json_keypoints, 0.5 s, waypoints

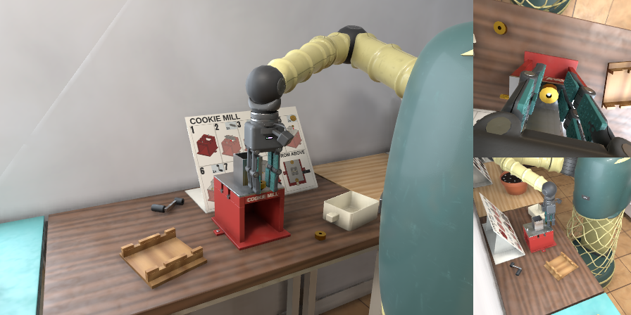R 486 -91 159, 1 1 -100, 61 79 1, 31. Base. Camera 116 598 469, 52 -80 -30, -84 -54 -1
{"arm": {"points": [485.0, -92.0, 279.0, 470.0, -111.8, 158.8, 501.3, -71.0, 159.2]}, "base": [0.0, 0.0, 0.000]}

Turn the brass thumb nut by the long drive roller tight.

{"arm": {"points": [482.0, -105.1, 279.1, 492.2, -128.6, 159.1, 474.4, -80.3, 159.1]}}
